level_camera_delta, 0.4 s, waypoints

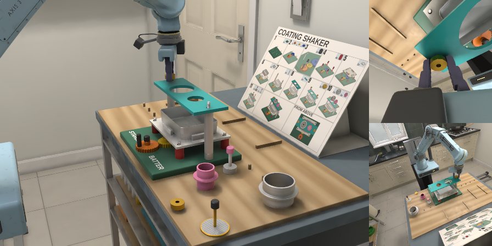R -47 326 1173, 1 100 0, -9 0 -100, 29. Camera 1367, -1 38 93, 100 2 0

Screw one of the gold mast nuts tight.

R510497495501608500471
